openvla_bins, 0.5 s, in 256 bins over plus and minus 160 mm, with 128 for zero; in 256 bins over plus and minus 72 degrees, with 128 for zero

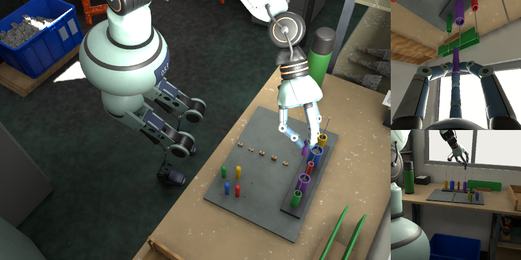R 253 26 790, 23 95 20, 90 -13 -41, 11, tips 0 -14 146, 13 7 146, -10 6 146. Base. Camera 905, -8 -59 -80

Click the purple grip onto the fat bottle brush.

139 142 129 128 127 129 0 128 128 128 128 128 128 128 128 128 128 128 128
